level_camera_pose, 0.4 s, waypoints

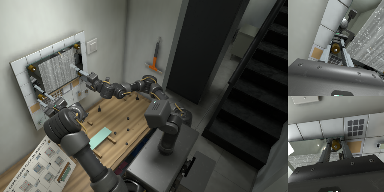R -277 855 1005, -81 0 59, 7 99 9, 35. L -432 854 785, -81 0 58, 56 -27 78, 35. Base. Camera 1315, 8 70 71, 99 -12 0
R431714501419500559507599509035 L392713446419500558556473578035 B500500500

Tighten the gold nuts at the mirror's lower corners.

R431714501419500559551551570035 L392714446419500558521407529035
